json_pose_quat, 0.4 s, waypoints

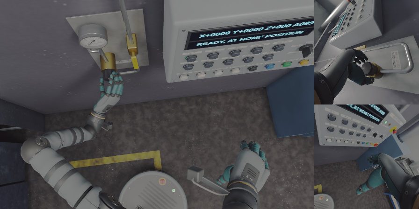R 382 4 1253, 0 0 -100, 100 0 0, 96, tips 15 -12 123, 21 106 124, 4 106 125, -13 107 122, -28 104 102. L 398 495 968, 71 71 0, -63 63 -46, 61, tips 14 -9 125, 21 -85 125, 4 -85 125, -12 -86 122, -27 -88 109. Camera 284 164 1913, 15 13 -98, 61 -79 -1
{"right": {"position": [0.382, 0.004, 1.253], "rotation": [0.000, -0.707, -0.707, 0.001], "gripper": 0.096, "thumb": [0.015, -0.012, 0.123], "index": [0.021, 0.106, 0.124], "middle": [0.004, 0.106, 0.125], "ring": [-0.013, 0.107, 0.122], "little": [-0.028, 0.104, 0.102]}, "left": {"position": [0.398, 0.495, 0.968], "rotation": [0.698, -0.418, 0.571, 0.108], "gripper": 0.061, "thumb": [0.014, -0.009, 0.125], "index": [0.021, -0.085, 0.125], "middle": [0.004, -0.085, 0.125], "ring": [-0.012, -0.086, 0.122], "little": [-0.027, -0.088, 0.109]}}

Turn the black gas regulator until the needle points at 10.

{"right": {"rotation": [0.000, -0.707, -0.707, 0.000]}, "left": {"position": [0.403, 0.501, 0.968], "rotation": [0.697, -0.419, 0.572, 0.108], "gripper": 0.027, "thumb": [0.015, -0.023, 0.124], "index": [0.021, -0.072, 0.125], "middle": [0.004, -0.074, 0.125], "ring": [-0.012, -0.072, 0.122], "little": [-0.027, -0.075, 0.110]}}
